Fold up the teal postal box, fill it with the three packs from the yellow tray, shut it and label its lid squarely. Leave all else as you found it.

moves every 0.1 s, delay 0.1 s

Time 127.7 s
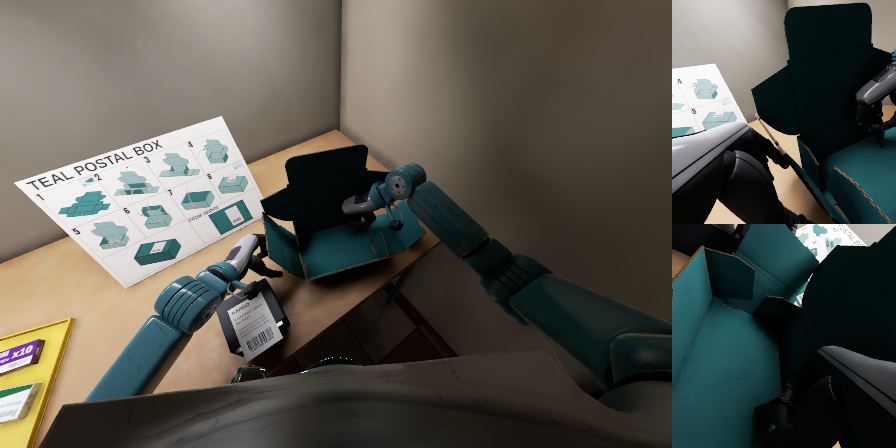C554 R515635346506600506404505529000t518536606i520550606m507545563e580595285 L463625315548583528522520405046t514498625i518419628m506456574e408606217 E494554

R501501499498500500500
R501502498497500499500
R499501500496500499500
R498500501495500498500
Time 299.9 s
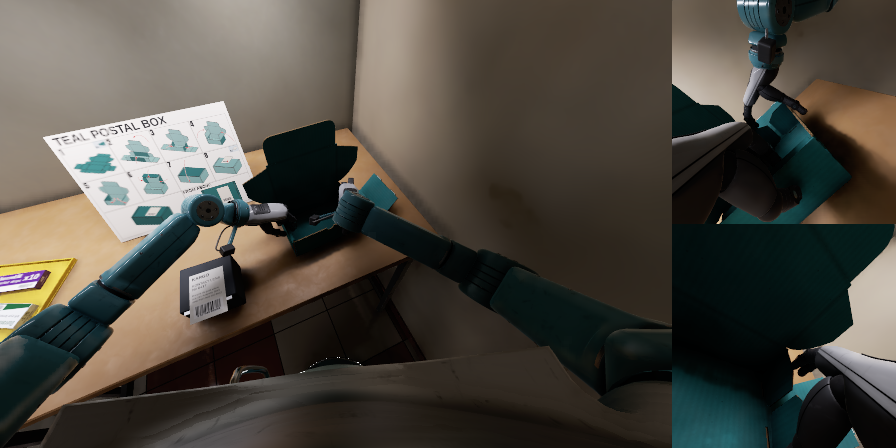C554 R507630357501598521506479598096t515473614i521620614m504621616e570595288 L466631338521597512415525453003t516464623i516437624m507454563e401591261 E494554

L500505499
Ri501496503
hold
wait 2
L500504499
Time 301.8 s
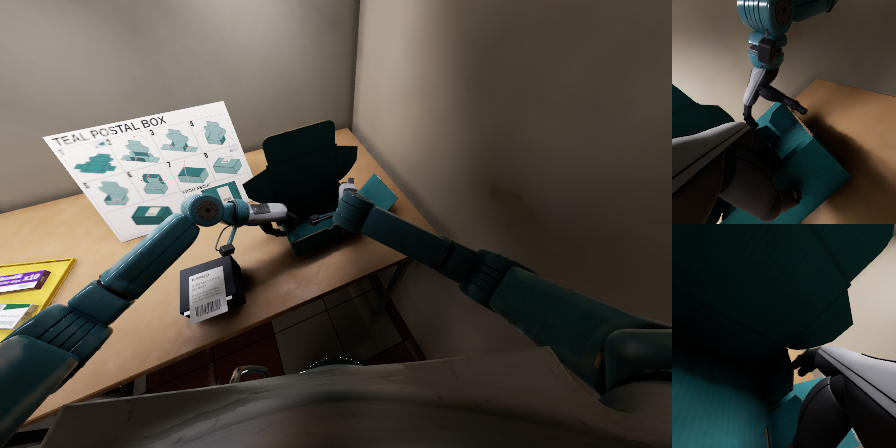C554 R507630357501598521506479598096t514473614i521620614m504621616e570595288 L466631338521597512415524453004t516463623i515434623m507454563e401591261 E494554

hold
Ri502495503
Rt504500500
hold
Rt504500500i501495503 L500502500
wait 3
Rt501500500
hold
Rt500500499
hold
Ri500495503 L500501500
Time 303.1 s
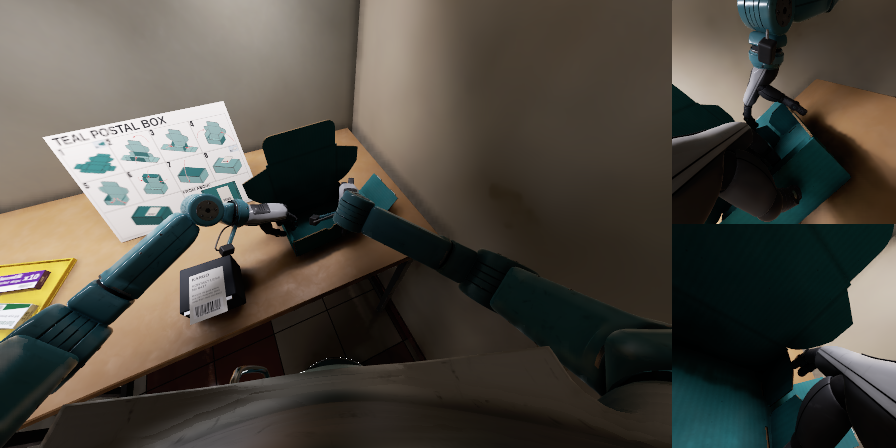C554 R508630357501598521506479597096t516473614i522621615m504621616e570595288 L466631338521597512415524453004t516463623i515434623m507454563e401591261 E494554

Rt502499500 L500499500
L500498500
Rt502499499 L500498501
Li500501500
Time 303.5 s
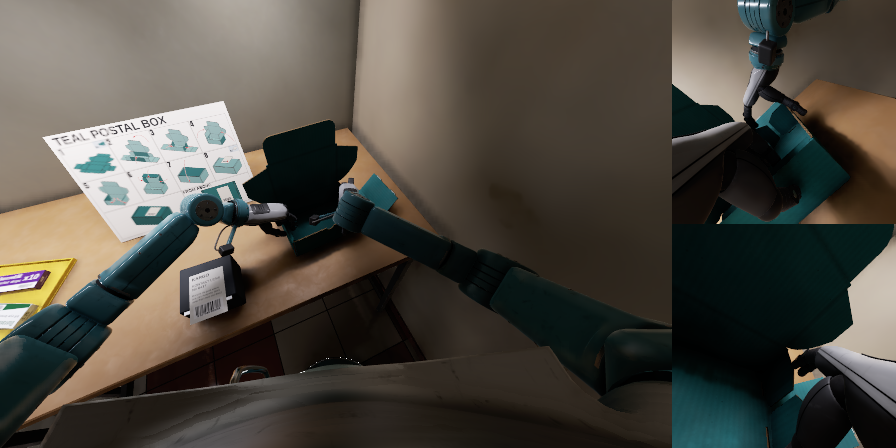C554 R508630357501598521506479597096t516473614i521621615m504621616e570595288 L466630338521597512415524453004t516463623i515433623m507455563e400591261 E494554

Ri501494502 Li500502500
hold
Rt501498499
Rt502498499 Li500503500
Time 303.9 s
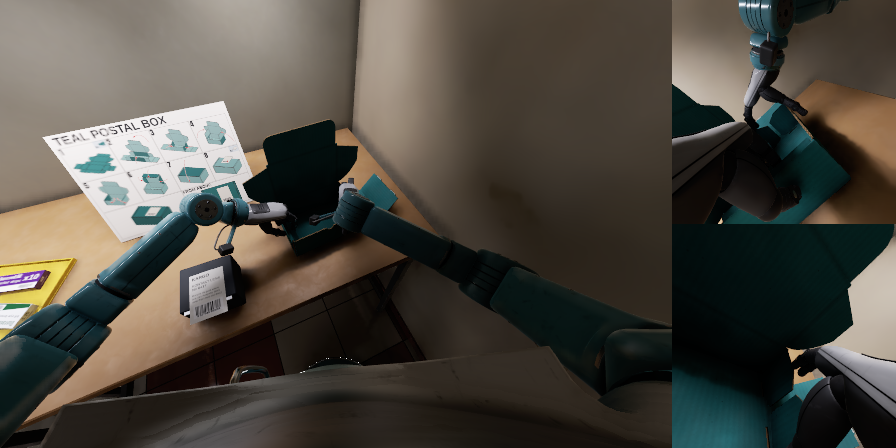C554 R507630357501598521506479598096t514473614i521620614m504621616e570595288 L466630338521597512415524453004t516463623i515434624m507455563e400591261 E494554

hold
Rt502500500i501495503
Rt501503501i501499500m500499500 L500500501
Rt500506503i500498501m500497501
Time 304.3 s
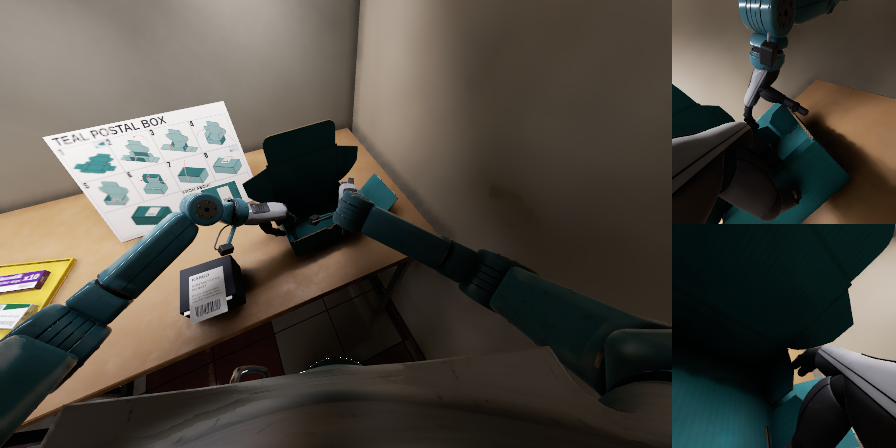C554 R507630357501598521506479598096t515472614i521621614m504621616e570595288 L466630338521597512415524453004t516463623i515435624m507455563e400591261 E494554

Ri500498501
Rt501504502 L500500501
hold
Rt500502501
Rt500500501i501497502 L500501501
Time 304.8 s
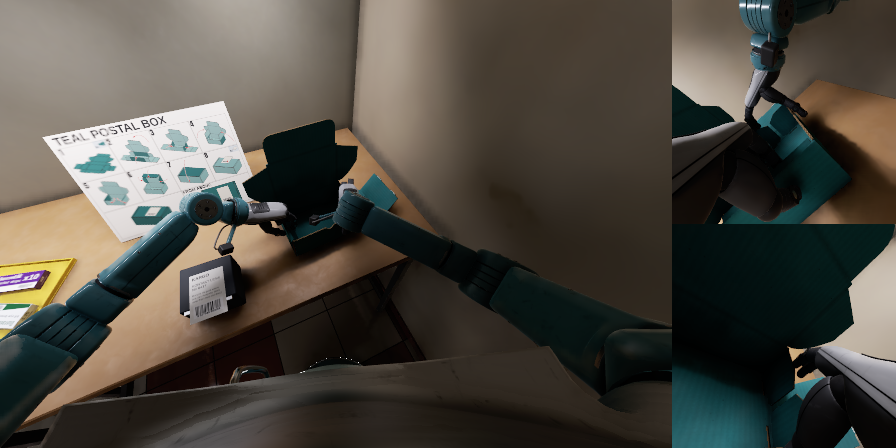C554 R507631357501598521506479598096t515477616i521622613m504619617e570595288 L466630338521597512415524453004t516463623i515435624m507455563e400591261 E494554

Rt500499500 L500503501
L500504501
Rt500499499i500497502 L501505500
Rt500499499 L501506500
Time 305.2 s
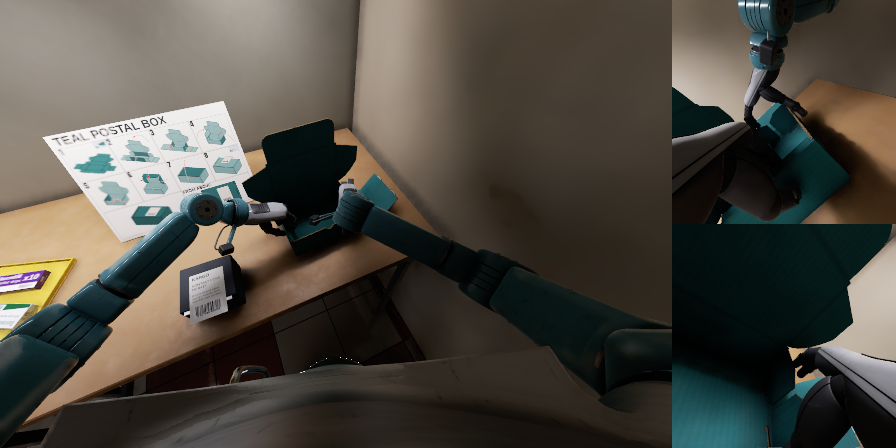C554 R508631357501598521506479598096t515476616i521623613m504619617e570595288 L466631338521597512415524453003t516463623i515435624m507455562e401591261 E494554

Ri500497502m500501500 L500507500i500499499
L500508500i500498499
Rt500499500
L500508500
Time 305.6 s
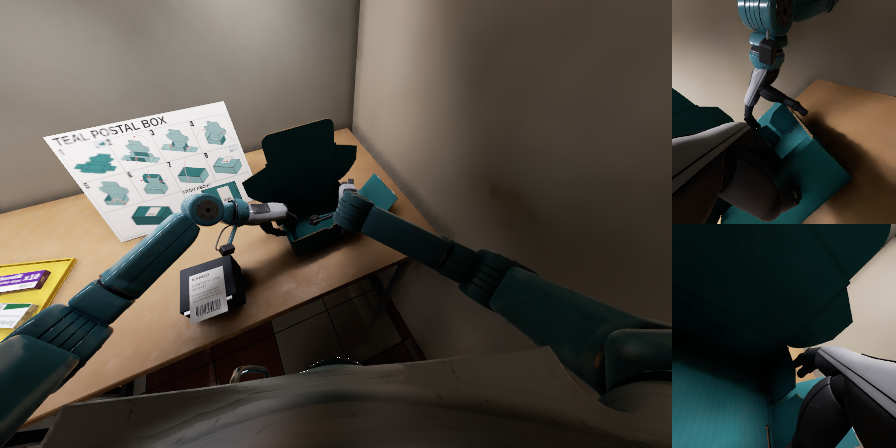C554 R507631357501598521506479598096t515474615i521624612m504619617e570595288 L466631339521597512415525453005t516463623i515433623m507454562e401591261 E494554

Ri501497502 Li500502500
hold
hold
hold
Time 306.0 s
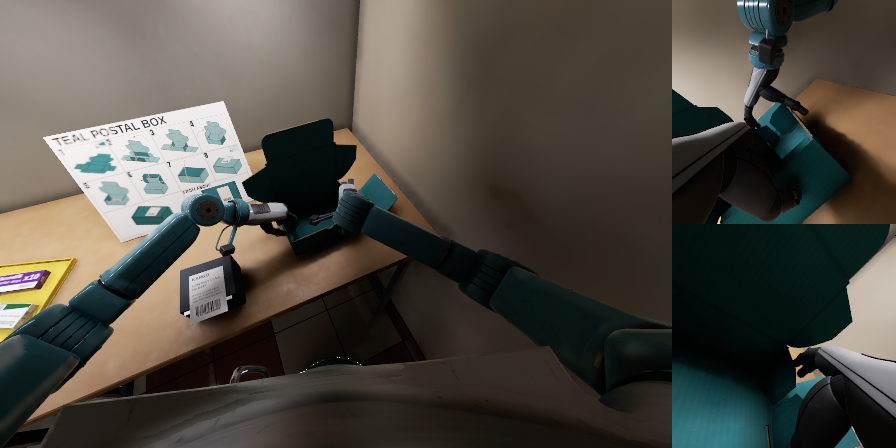C554 R507631357501598521506479598096t515474615i521625612m504619617e570595288 L466631339521597513415525453005t516464623i515434623m507454562e401591261 E494554

hold
hold
Li500502500
Li500503500
hold
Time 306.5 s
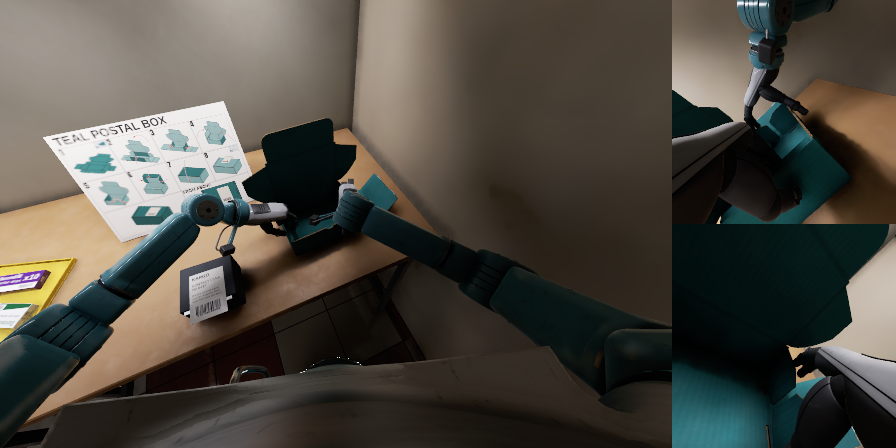C554 R507631357501598521506479598096t515474615i521625612m504619617e570595288 L466631339521597513415525453005t516464623i515435623m507454562e401591261 E494554

Rt501500500 Li500503500
hold
Li502504500
hold
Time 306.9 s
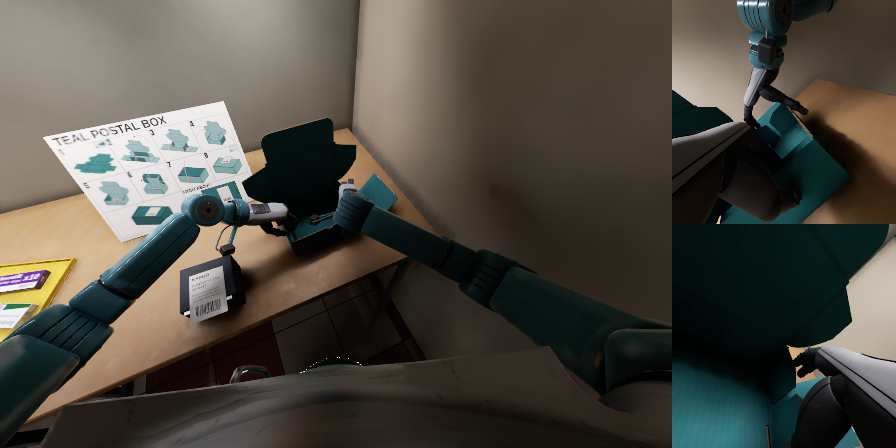C554 R507631357501598521506479598096t515473615i521625612m504619617e570595288 L466631339521597512415525453004t516464623i515436624m507454562e401591261 E494554

Rt500501500 Li502504500
Rt500502501i500495503m500499501 Li502505500
Li502505500
Li502505500
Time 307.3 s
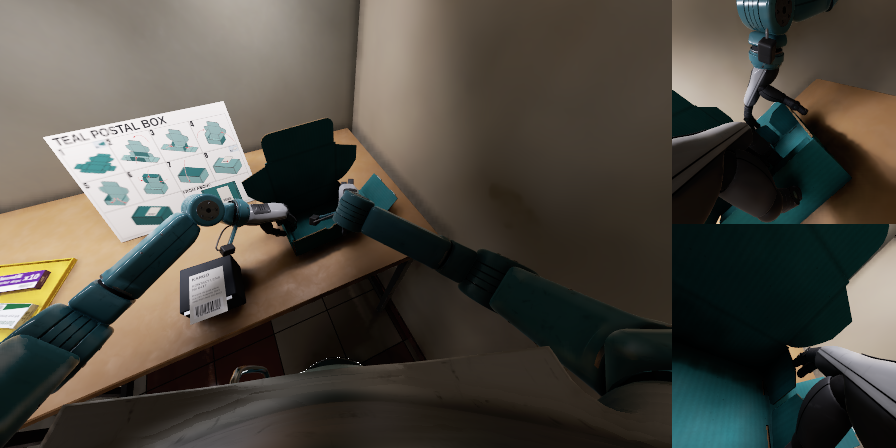C554 R507631357501598521506479598096t515474615i521625612m504619618e570595288 L466631339521597513415525453002t516464623i518439624m507454562e401591261 E494554

Ri500496502
Rt501500500m500501499
hold
hold
Li502505500
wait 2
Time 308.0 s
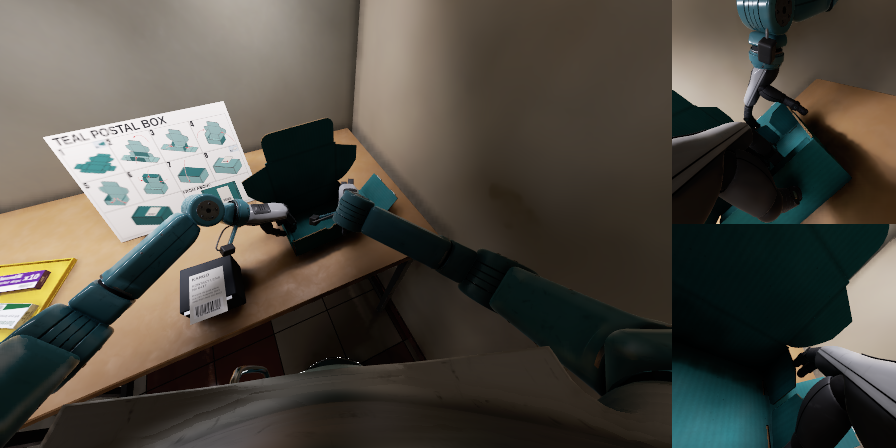C554 R507631357501598521506479598096t515474615i521625612m504620617e570595288 L466631339521597513415525453002t516464623i521440626m507454562e401591261 E494554

Li501506499
Li500508498
Li500509497
Rt500501500
hold
Li498502499
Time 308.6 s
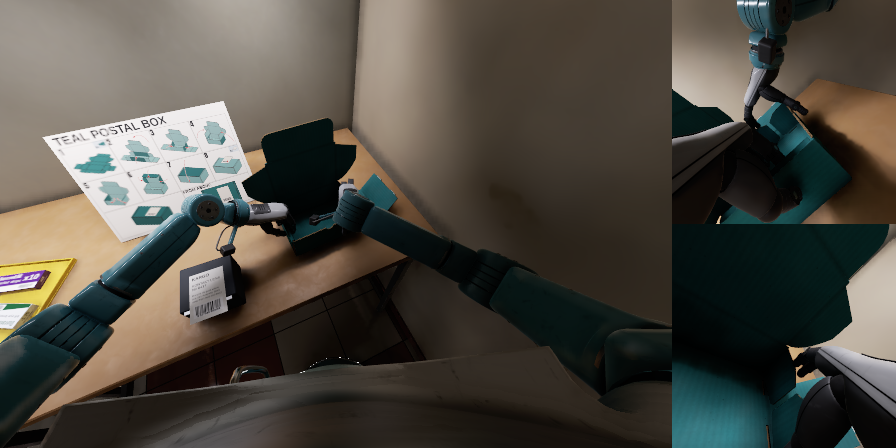C554 R507631357501598521506479598096t515474615i521625612m504620617e570595288 L466631339521597513415525453002t516465623i522442626m507455562e401591261 E494554

L499507499
Rt500499500
Li498504498
Li499506498
Li500508498
hold
Rt500501501i500496503
Rm500499501
hold
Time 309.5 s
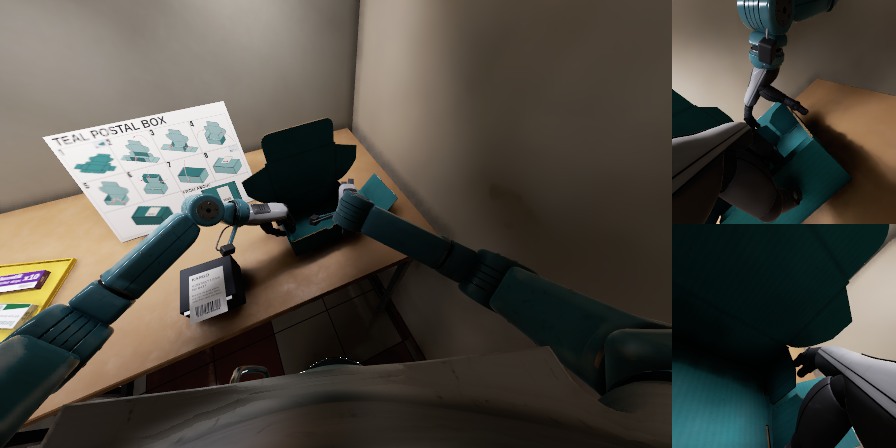C554 R507631357501598521506479598096t514474615i521625612m504619617e570595288 L466631339521597513415525453002t516464623i521442626m507454562e401591261 E494554

Rt501501500
hold
hold
Rm500501499
hold
hold
Rt500499500 Li500510497
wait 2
L499507499499500501500
hold
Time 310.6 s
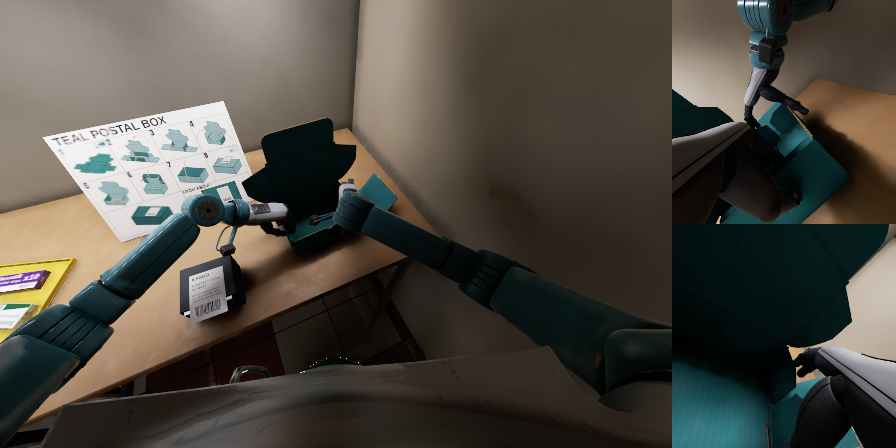C554 R507631357501598521506479598096t515473615i521625612m504620617e570595288 L466631339521597513415525453001t516465623i521442626m507455562e401591261 E494554

hold
hold
hold
hold
Li499508497
Li499509497
hold
hold
hold
hold
hold
hold
hold
Li500508497
Li500509497
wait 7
Lt499500500i494505498m500502512
Lt499496499i495509496m500502510
Lt500492498i497513495m500501505
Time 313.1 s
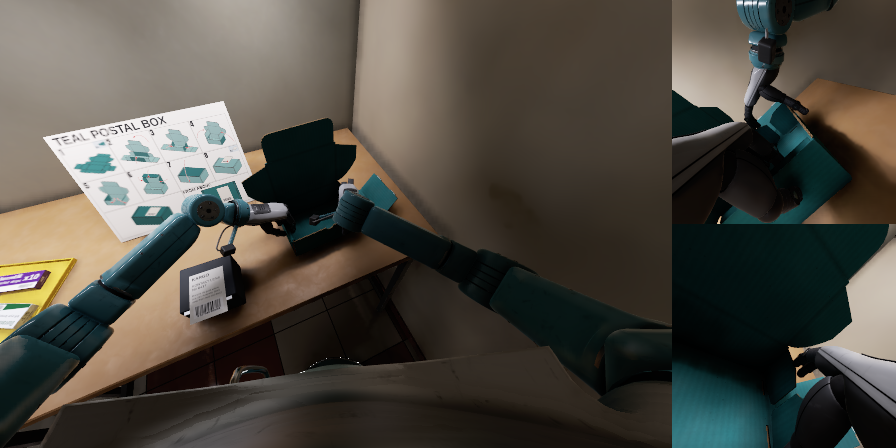C554 R508631357501598521506479598096t515473615i521625612m504620617e570595288 L466631339521597513415525453000t515465623i516441626m507458567e401591261 E494554

Li501514495m500498499
Lm500499499
Lt500493498m500499498
hold
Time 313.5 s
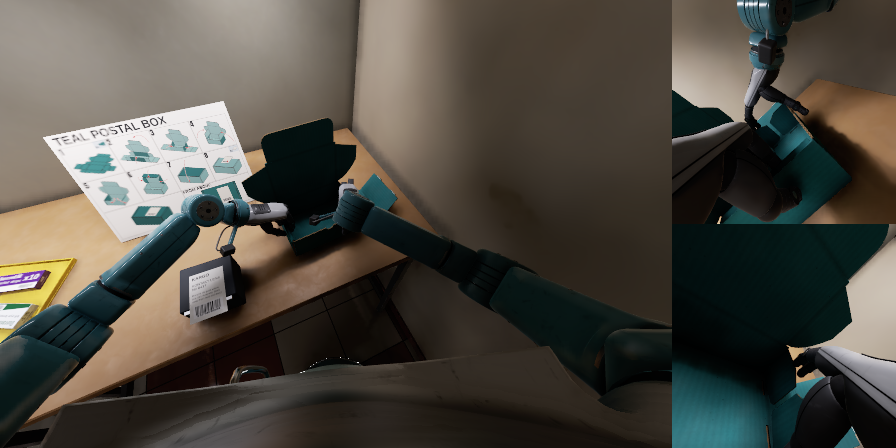C554 R507631357501598521506479598096t515473615i521625612m504620617e570595288 L466631339521597513415525453000t515464623i516443625m507455564e401591261 E494554

Lt499492498
Lt499490497i502513495
Lt499488496i502514494
Li503514494m500500499
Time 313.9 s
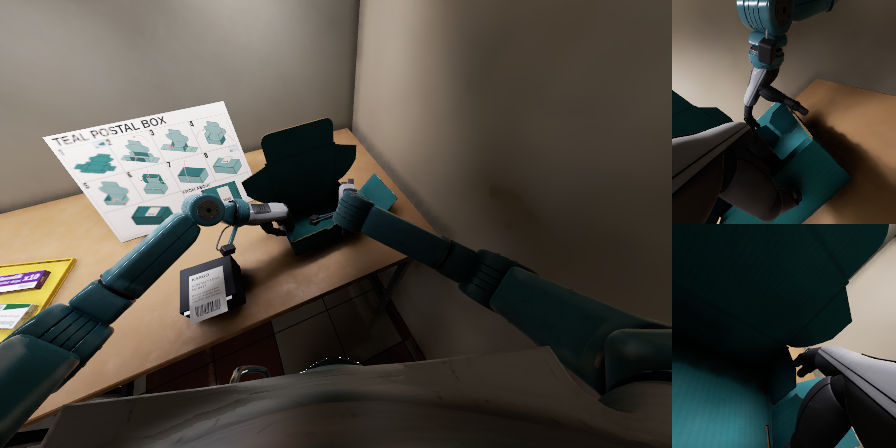C554 R507631357501598521506479598096t515473615i521625612m504620617e570595288 L466631339521597512415524453000t515464623i516445625m507455563e401591261 E494554

hold
Lt499489496
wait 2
Lt498486495i501516494
Lt499484494i502517492
Li503518492
Lt499484494
Lt498484494
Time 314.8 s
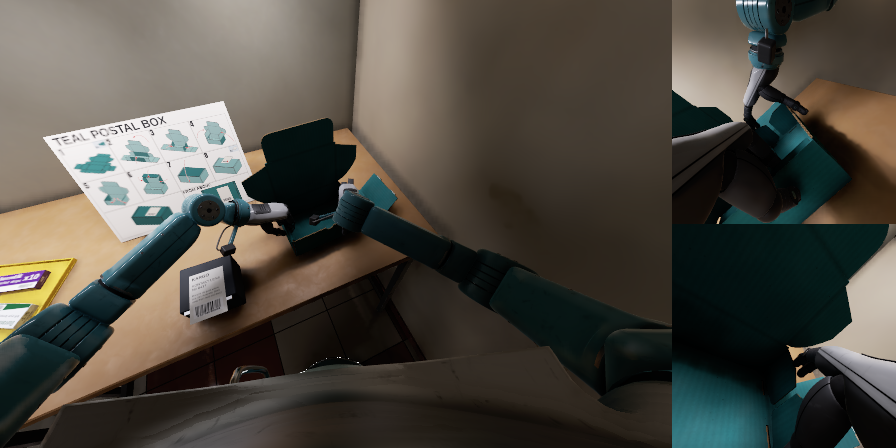C554 R507631357501598521506479598096t515473615i521625612m504620617e570595288 L466631339521597513415524453000t514464623i517445625m507454563e401591261 E494554

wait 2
L498506499t499492497i501509496
L498504500t501500500i500501500m500500501
L499502500t500501500i500499500m500500501
Ri501496502 L499500500t500502500i500499500m500500501
L499499500t499502500i500499499m500500499
Lt500503500i500499499m500500499
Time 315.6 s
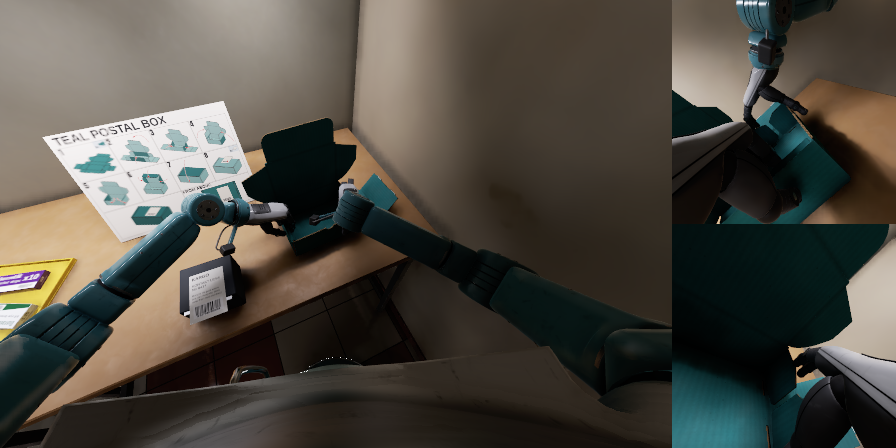C554 R507631357501598521506479598096t515473615i521625612m504620617e570595288 L466631338521597512415524453004t515466623i517441625m507454564e401591261 E494554

Rt500502501 Lt500503500i500498499
Rt500504502i500494504m500499501 Lt500501500
Rt500505502m500498501
hold
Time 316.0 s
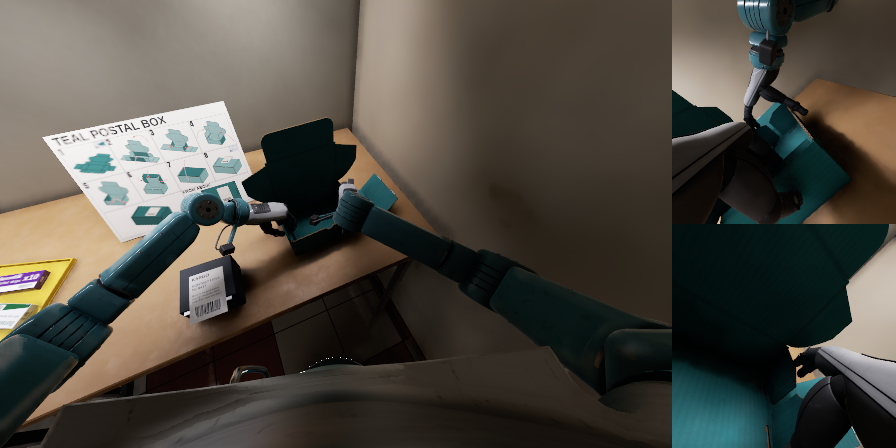C554 R507630357501598521506479598096t515475616i521625613m504618618e570595288 L466631338521597512415524453007t514468623i517437625m507454563e401591261 E494554

Li501503499
Rt500501500i501495502 L500502500
Rt500499500m500501500 L500504500i501504499
Ri501496502 L500506500
L499508500i500504500m500500501
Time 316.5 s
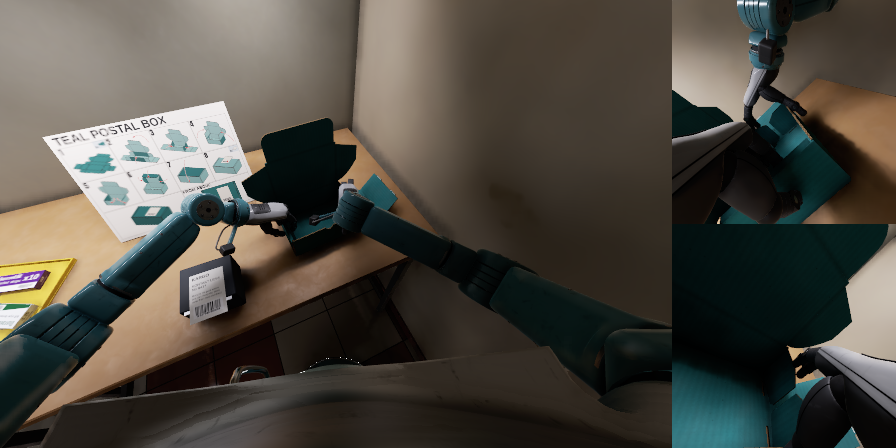C554 R507631357501598521506479598096t515475616i521624612m504618618e570595288 L466631338521597512415524453007t514468623i517439625m507454562e401591261 E494554

Rt500499499 L499510499
Rm500502498 L499512499
L498514499m500501502
L498515499
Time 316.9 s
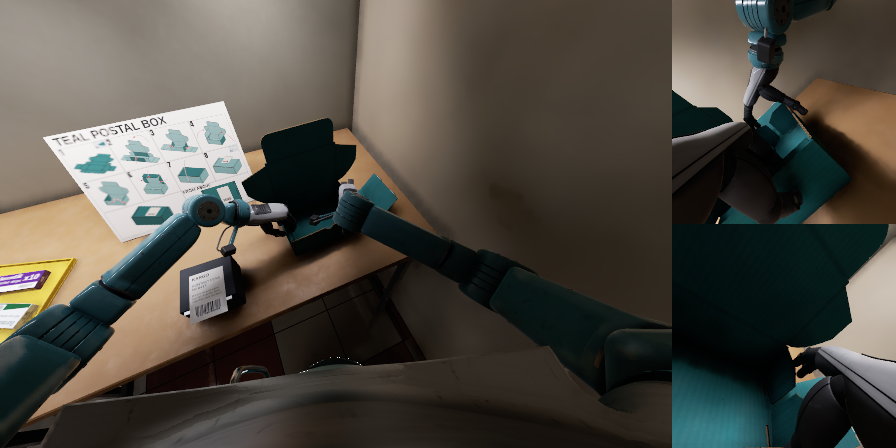C554 R507631357501598521506479598096t515475615i521625612m504620616e570595288 L466631339521597514415525453006t514468623i517441625m507453561e401592261 E494554

Rt500499500 Lm500501503
Rt500498499i500495503m500501500
Ri500494504 Lt500499500i499500500
Lm500501504
Ri499493505
R500501502500500500500i499492505 L500501502500500500500i500499500
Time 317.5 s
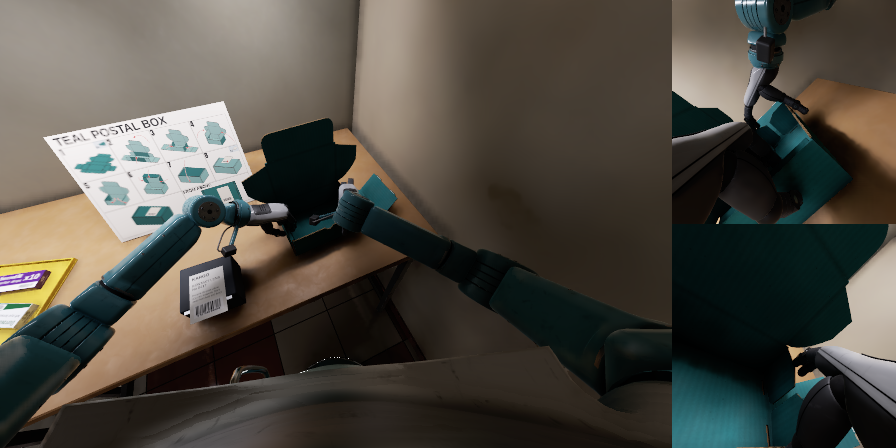C554 R507631357501598521506479598096t515473614i521624613m504621616e570595288 L466631339521597514415525453006t514468623i516441625m507454561e401592261 E494554

Li500499499m500502505
Ri500493503 L500502502m500501503
Ri500493503 Li501500499
R500503500t501500500i501494502 Li501501500
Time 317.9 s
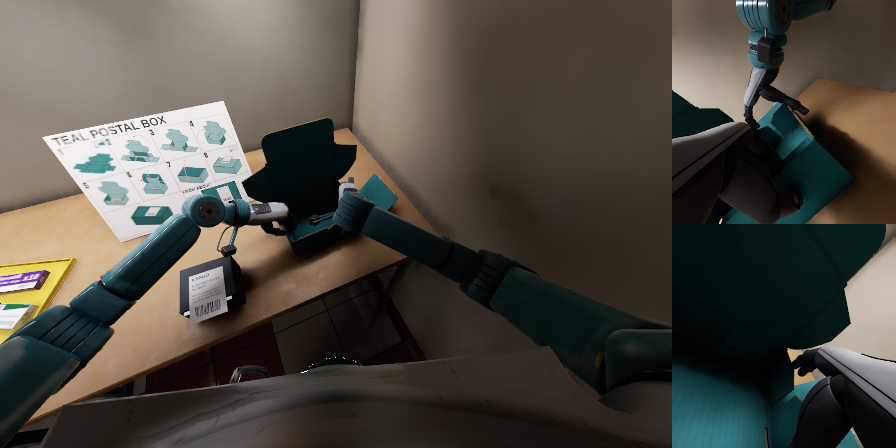C554 R507630357501597522506478597096t515473614i521620615m504621616e570595288 L466631339521597515415526453006t515468623i516439624m507455565e401592261 E494554

Lt500499499
hold
Ri500497502
Lt500498500i500502500m499500500
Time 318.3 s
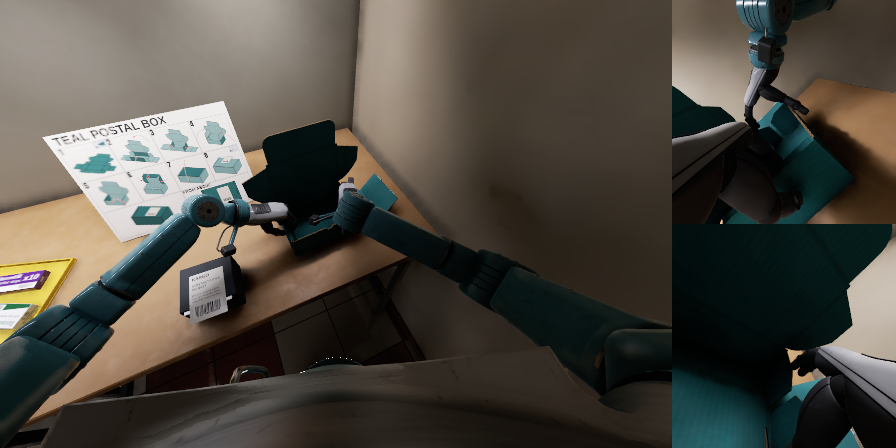C554 R507630357501598522506478597096t515473614i521619615m504621616e570595288 L466631339521597515415526453006t515468623i517439625m507455565e401592261 E494554

R500504500 L500505500
R500505500i500497501 L500506500
L500508500m500499499
Ri501498501 L500510501
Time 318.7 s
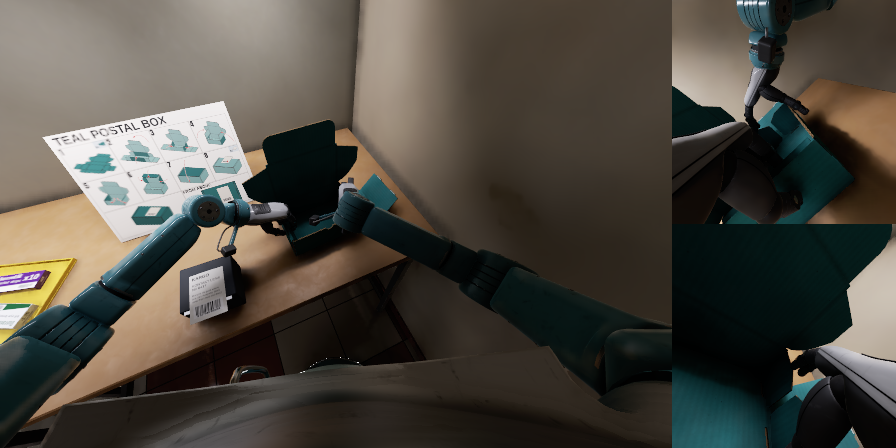C554 R507630358501597522506478597096t515473614i521620615m504621616e570595288 L466631339522596515415526453006t515468623i517440625m506454563e401592261 E494554

L499511500
L499512500m501501501
L499512500t500497499
L499512500
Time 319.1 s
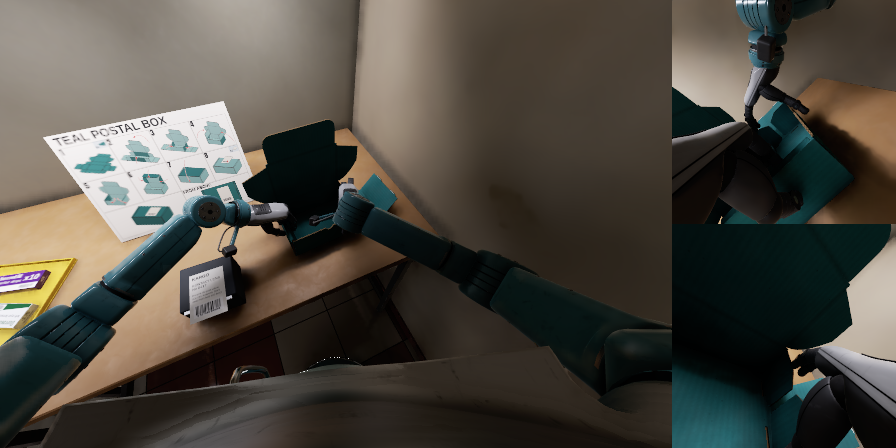C554 R507630358501597522506478597096t515473614i521621614m504621616e570595288 L466632340521596515415526454007t514469623i517441625m507453562e401592261 E494554

Li499500500
Ri500496502 Lt500496499i500499500
Lt500495499m500502502
hold
Lt500497499i499499500m500503505
Lt501502501i499502501m499503513
L498511500t501503501
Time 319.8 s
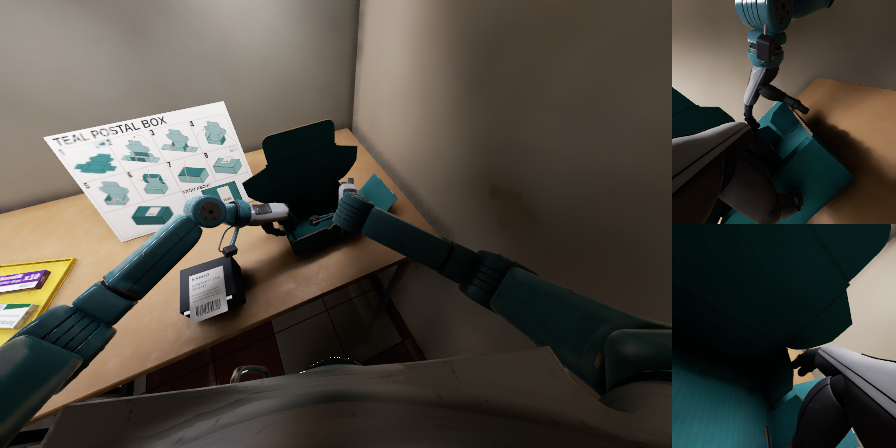C554 R507630358501597522506478597096t515473614i521621614m504621616e570595288 L466631340521596516415526454007t515470623i516439625m507455563e401592261 E494554

L499511500i500504500
L499511500t500499500i500502499
Lt500495499i500507497m500499506
Lt500491498i501510496m500499502
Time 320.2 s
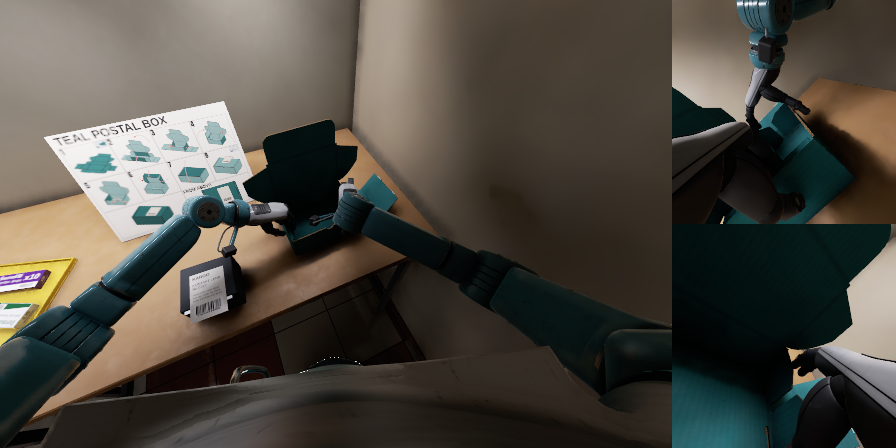C554 R507630358501597522506478597096t515473614i521621614m504621616e570595288 L466631340522596516416527454008t515471624i516440626m506458568e401592261 E494554

Rt500499500 Lt501492498m500498499
Ri500496503 Lm500499498
Lm500499498
Li501508498
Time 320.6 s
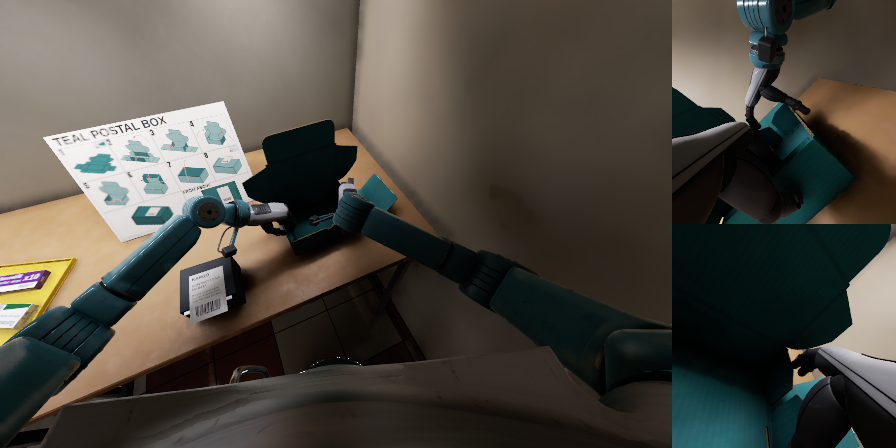C554 R507630358501597522506478597096t515472614i521621615m504621616e570595288 L466631340522596516416527454005t515468623i516442625m507455564e401592261 E494554

Ri500495502 Lm500500499
hold
Rt500501500
hold
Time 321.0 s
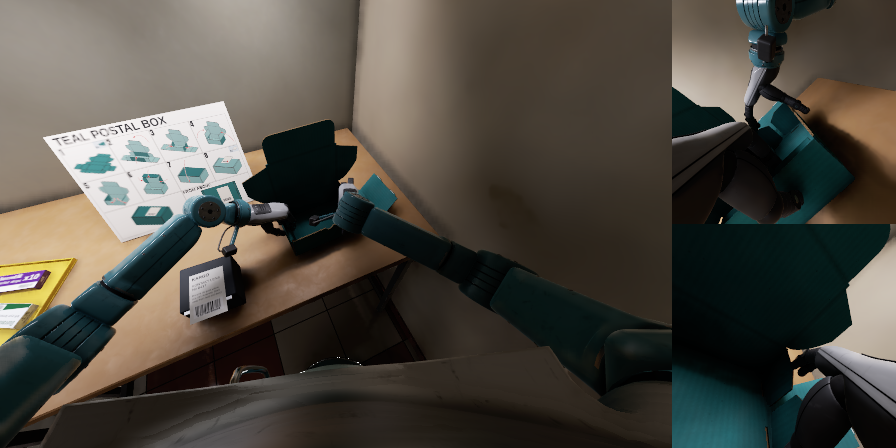C554 R507630358501597522506478597096t515473614i521621615m504621616e570595288 L466631340521597515415526454005t515468623i516443625m507454563e401592261 E494554

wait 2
Lt501489497i502510496
Rt501500500 Lt501488497i502511496
hold
Li502511496
hold
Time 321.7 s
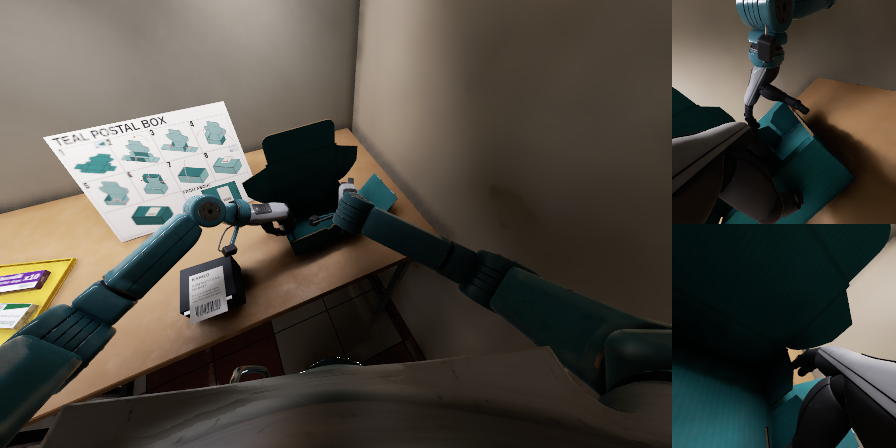C554 R507630358501597522506478597096t516473614i521621615m504621616e570595288 L466631340521597515415526453004t515468623i517443625m507454563e401592261 E494554

hold
Lt502483495i503516494
Rt500499500 Lt502482494i503517493
hold
hold
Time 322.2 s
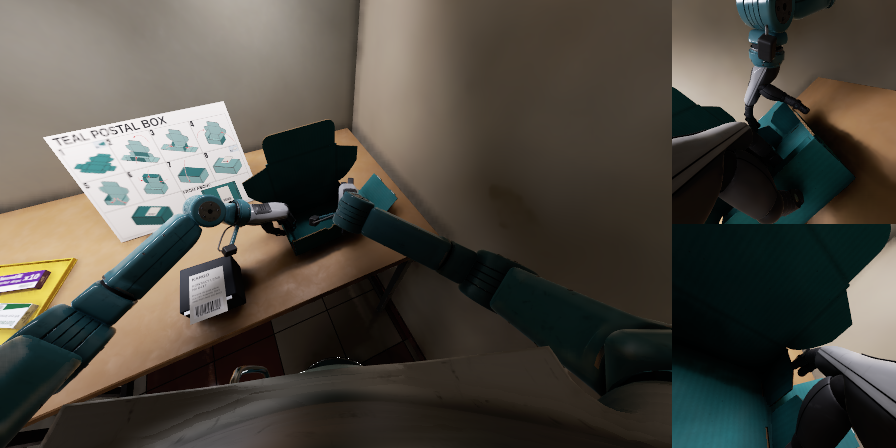C554 R507630358501597522506478597096t515472614i521621615m504621616e570595288 L466631340521597515415526453004t516467623i519444625m507454562e401592261 E494554

Rt500500499
Ri500496502
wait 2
L500509499
Rt503499499 L500508499
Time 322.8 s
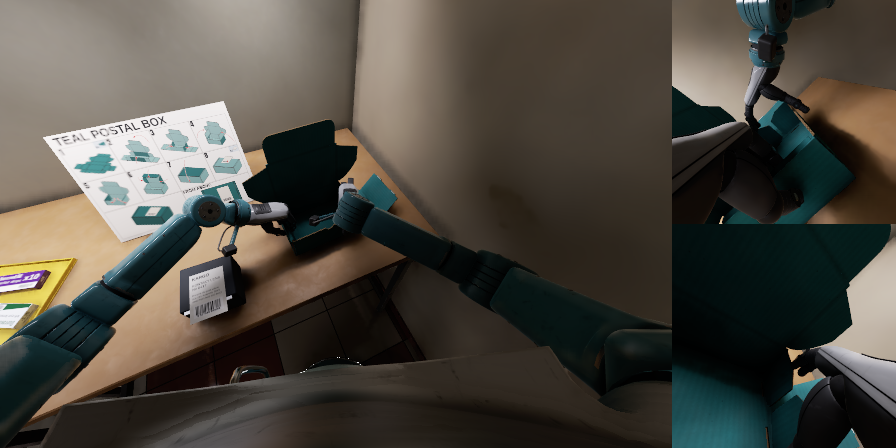C554 R507630358501597522506478597096t513473614i521621615m504621616e570595288 L466631340521597515415526453004t516467623i519444625m507454562e401592261 E494554

hold
Rt504499499
hold
Rt505499500
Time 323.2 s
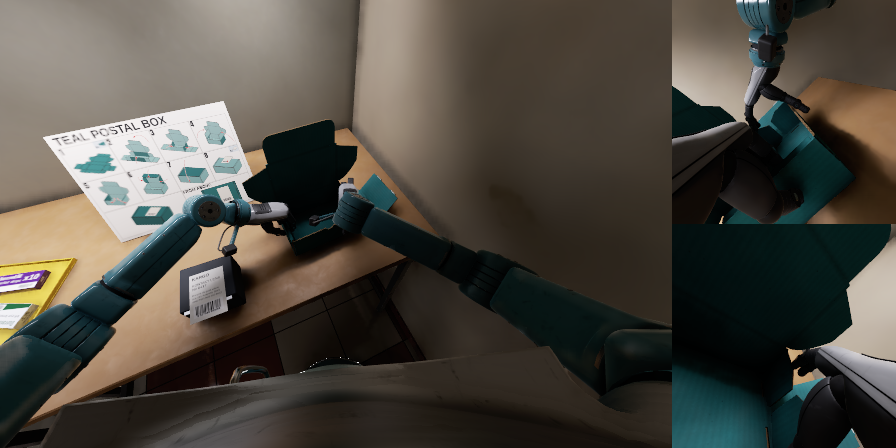C554 R507630357501597522506478597096t513473614i521621615m504621616e570595288 L466631340521597515415526453003t516467623i519444625m507454562e401592261 E494554

Lt502482494
hold
hold
hold
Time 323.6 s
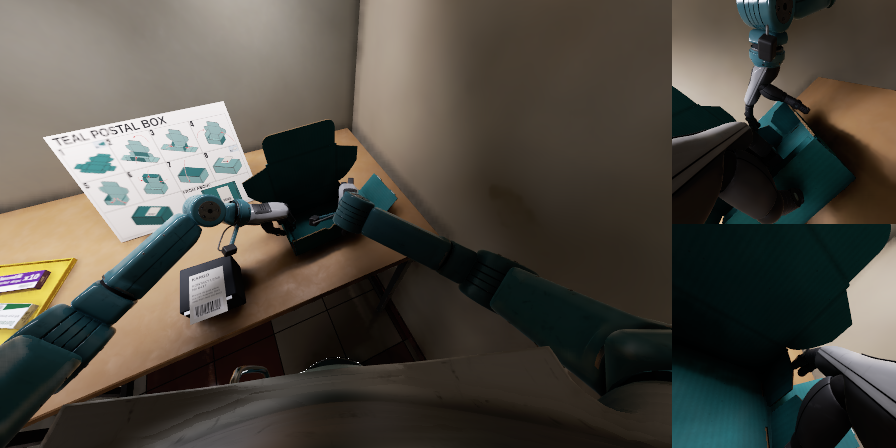C554 R507630357501597522506478597096t517472614i521621615m504621616e570595288 L466631340521597515415526453003t516467623i519444625m507454562e401592261 E494554

hold
Ri501496502 L500507499
Rt500500499
hold
Rt499500499 Lt503482494
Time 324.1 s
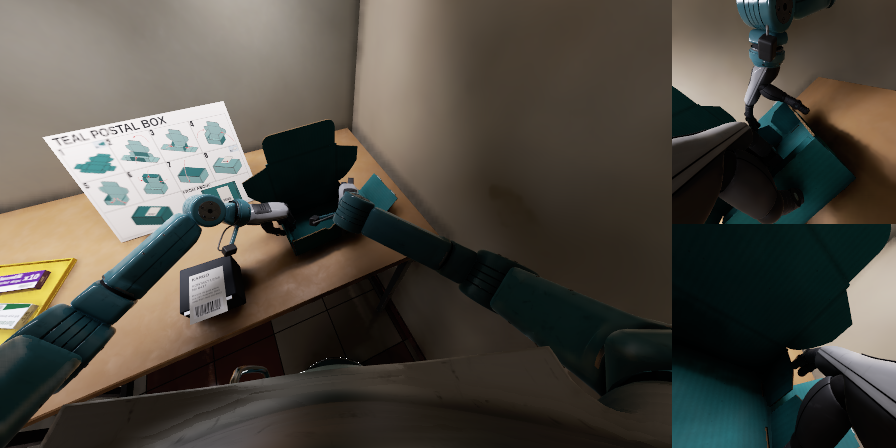C554 R507630357501597522506478597096t516475615i521621615m504621616e570595288 L466631340521597515415526453003t517467623i519445624m507454562e401592261 E494554

Rt499498499
Rt498496498
hold
Rt499497498
Rt500497498 L500506498
hold
Rt502498499
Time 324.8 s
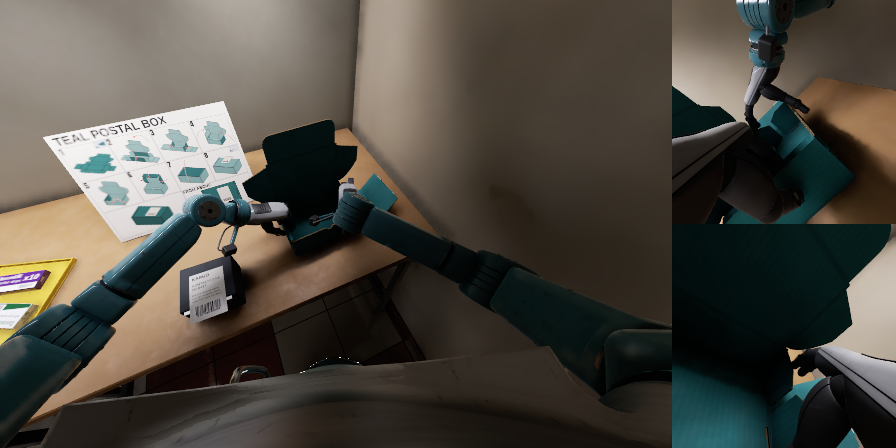C554 R507630357501597522506478597096t514471613i521621615m504621616e570595288 L466631340521597515415526453002t517467623i519445624m507454563e401592261 E494554

Ri500497502 L500505499
hold
hold
Rt501501500i500496502 Lt504482493i500514494
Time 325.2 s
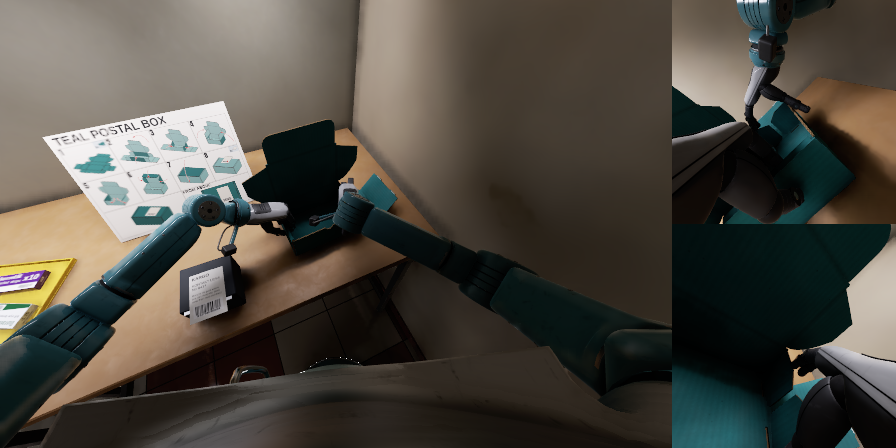C554 R507630357501597522506478597096t515470613i521621615m504621616e570595288 L466631340521597515415526453002t517467623i519446624m507454562e401592261 E494554

hold
Lt504479492i501516493
Rt501502501 Lt504478491
Lt504477491i503517492
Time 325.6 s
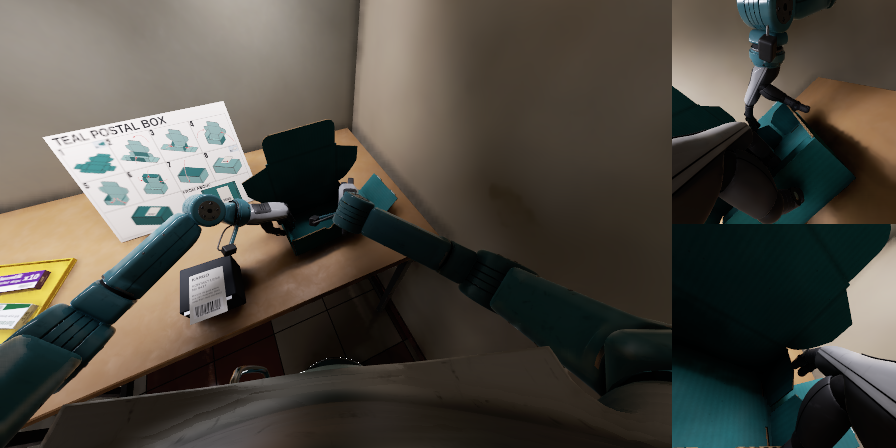C554 R507630357501597522506478597096t515470612i521621615m504621616e570595288 L466631340521597515415525453001t517467623i517447624m507454562e401592261 E494554

hold
hold
Rt500501500i501495502 Lt504475490i499519491
hold
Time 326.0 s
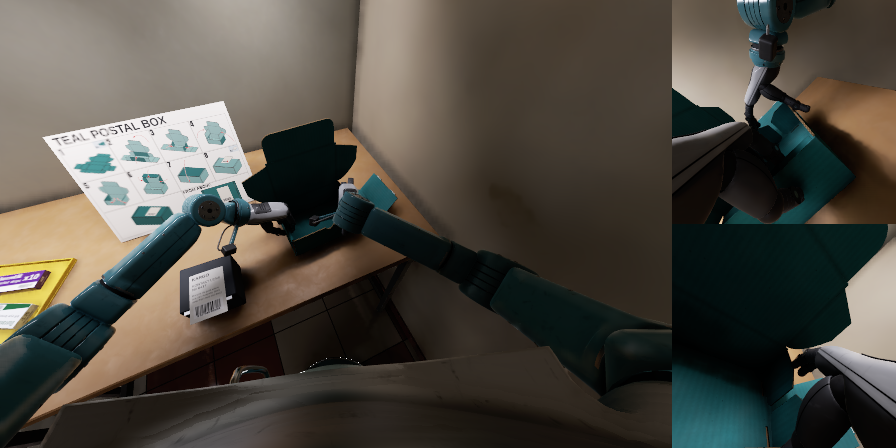C554 R507630357501597522505478597096t515470612i521622614m504621616e570595287 L466631340521597515415525453000t518466623i522447624m507454562e401592261 E494554

Rt501500500
Rt500499500i500495503
Rt500498499 Lt505474489
Rt500497498 L500505500t506472488i504522489
